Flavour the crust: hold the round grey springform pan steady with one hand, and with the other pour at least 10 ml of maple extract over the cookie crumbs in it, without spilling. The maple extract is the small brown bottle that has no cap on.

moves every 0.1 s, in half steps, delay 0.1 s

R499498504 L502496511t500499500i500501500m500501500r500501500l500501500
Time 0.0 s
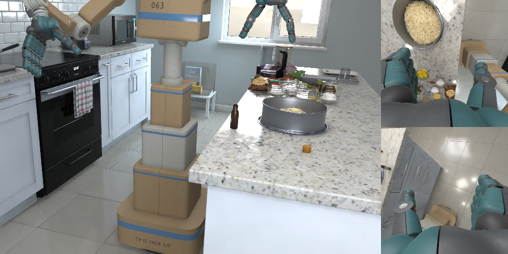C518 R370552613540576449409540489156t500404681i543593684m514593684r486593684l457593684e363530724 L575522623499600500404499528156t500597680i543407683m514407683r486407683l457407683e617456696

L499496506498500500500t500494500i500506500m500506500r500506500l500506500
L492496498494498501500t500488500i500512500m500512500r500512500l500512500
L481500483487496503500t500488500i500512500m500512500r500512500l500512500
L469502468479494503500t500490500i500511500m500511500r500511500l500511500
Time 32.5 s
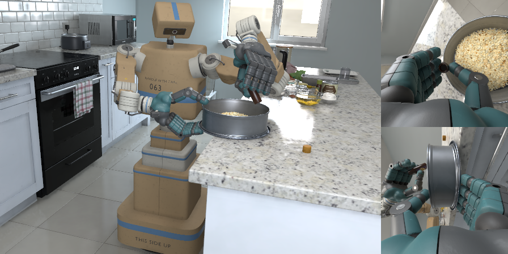C518 R512591574598509485491600501074t500449680i543548684m514548684r486548684l457548684e430595666 L554563564501570429454563562017t500524680i543481683m514481683r486481683l457481683e595572654

L494498525497512487500
L496498516498508493500
L498498508499504498500
hold
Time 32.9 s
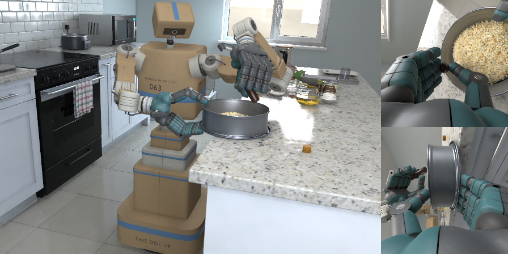C518 R512591574598509485491600501074t500449680i543548684m514548684r486548684l457548684e430595666 L553563568501568427465569564017t500524680i543481683m514481683r486481683l457481683e600569660

hold
hold
hold
hold
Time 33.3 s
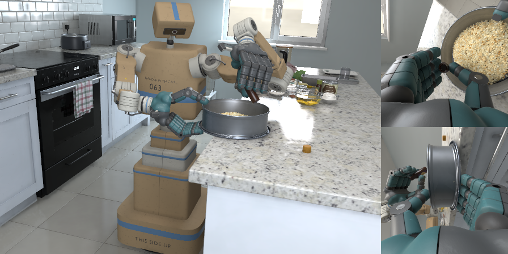C518 R512591574598509485491600501074t500449680i543548684m514548684r486548684l457548684e430595666 L553563568501568427465568564017t500524680i543481683m514481683r486481683l457481683e600569660

hold
hold
hold
hold
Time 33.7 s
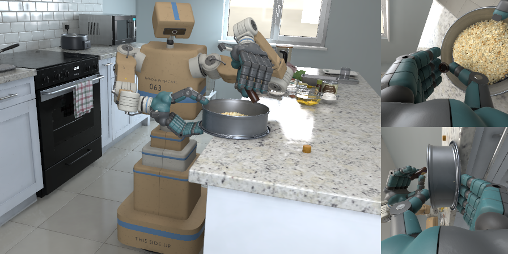C518 R512591574598509485491600501074t500449680i543548684m514548684r486548684l457548684e430595666 L553563568501569427465568564017t500524680i543481683m514481683r486481683l457481683e600569660

L499496504499502498500
L500496502498506493500
L501494502495510486500
L501494502492514482500
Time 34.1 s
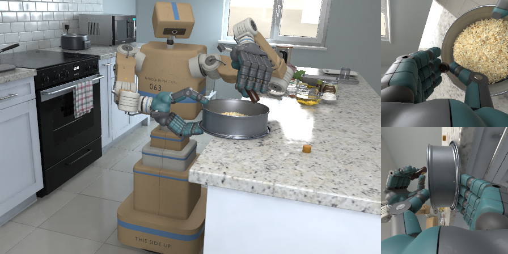C518 R512591574598509485491600501074t500449680i543548684m514548684r486548684l457548684e430595666 L553564568501568426469570564017t500524680i543481683m514481683r486481683l457481683e600569660

L500492500491518477500
L500492500490520473500
L500492500488518472500
L498492500488518472500
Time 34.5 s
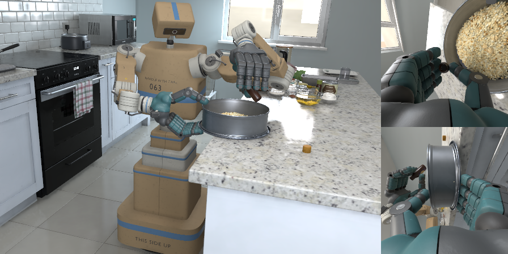C518 R512591574598509485491600501074t500449680i543548684m514548684r486548684l457548684e430595666 L554563567503562421492578561017t500524680i543481683m514481683r486481683l457481683e603568663

L498492500488518472500
L498492501488518472500
L500492502489516471500
L500494502489516471500
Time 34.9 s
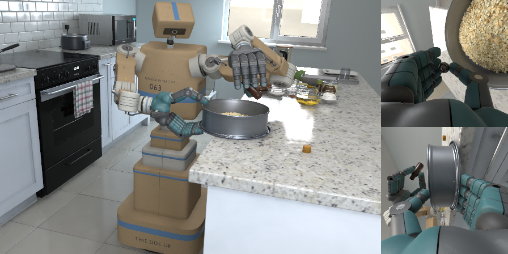C518 R512591574598509485491600501074t500449680i543548684m514548684r486548684l457548684e430595666 L553562566505554416517583554017t500524680i543481683m514481683r486481683l457481683e605566667

L498494501486516472500
L497492503486516472500
L497492503487514470500
L497492503487512470500
